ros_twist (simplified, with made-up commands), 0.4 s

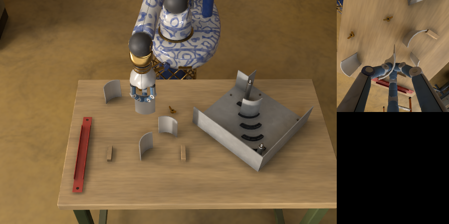R 552 -129 1036, 1 0 -100, 100 -6 1, 0, tips 0 -9 146, 6 4 146, -6 4 145. Base. Camera 1484 -68 2141, -62 2 -79, 2 100 1

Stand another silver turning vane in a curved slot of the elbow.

twist: {linear: {x: 0.011, y: 0.268, z: 0.092}, angular: {x: 0.01, y: 0.05, z: 0.04}}
gripper: {position: 0.000}
thumb: {thumb_x: 0.000, thumb_y: 0.000, thumb_z: 0.000}
index: {index_x: 0.000, index_y: 0.000, index_z: 0.000}
middle: {middle_x: 0.000, middle_y: 0.000, middle_z: 0.000}
cmd_vel: {linear: {x: 0.000, y: 0.000}, angular: {z: 0.000}}
